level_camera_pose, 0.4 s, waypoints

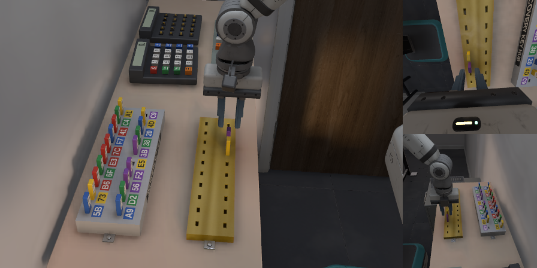R 74 590 802, 0 100 0, -100 0 7, 23. Camera 636, 2 62 79, 100 -3 0
R518647451500600500400500507023

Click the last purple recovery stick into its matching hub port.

R519656451500600500400500507023
